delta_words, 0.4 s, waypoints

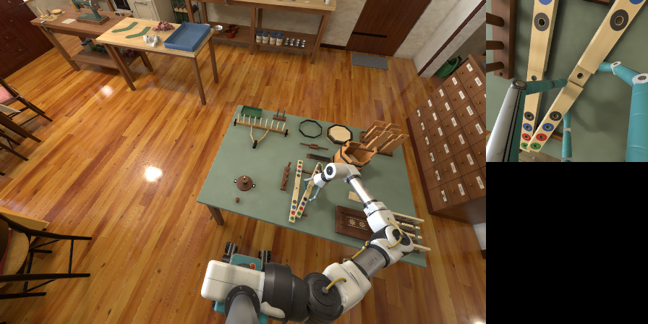R 405 1078 443, -19 98 6, 83 20 -52, 76, tips 0 -6 197, 55 31 200, -56 32 200. Base. Camera 1907, -1 86 52, 100 1 0

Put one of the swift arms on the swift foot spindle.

R up 18 tipaway 0 close 15t500513495i493488500m507487500 B500500500
